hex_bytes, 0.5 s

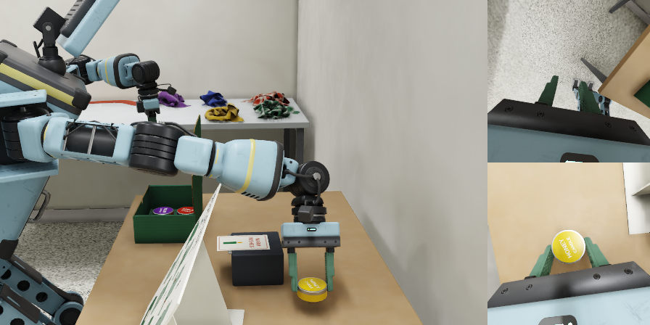R 128 529 957, 1 89 -46, -100 -1 -3, 58. L -312 420 1820, 7 100 2, 30 0 -95, 40. Base. Camera 582, 0 28 96, 100 1 0

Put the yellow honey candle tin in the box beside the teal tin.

690A6439C91469B47B913800800800800800800A27800800800
